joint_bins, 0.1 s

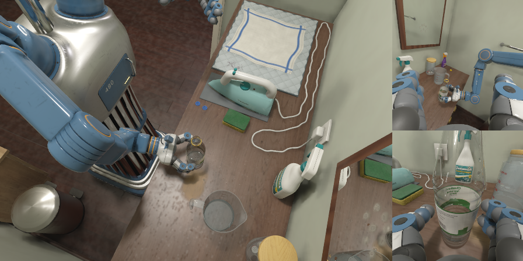R joints 23 90 0 104 150 86 -118, 507 -117 83, 95 23 -21, 23 -97 0, 72, tips 0 -49 116, 15 46 118, -15 46 118. L joints 25 25 -8 130 74 76 -54, 397 145 439, 37 -93 -7, -88 -37 31, 115, tips 0 72 116, 15 -71 117, -15 -71 117. Torso joints 416. Camera 616 -382 880, -14 40 -90, 93 38 2

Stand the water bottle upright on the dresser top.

130 126 125 137 126 134 125 217 128 128 128 128 129 128 128 129 128 128 128 128 128 128 128 128 255 128 128 128 128 128 128 128 128 128 128
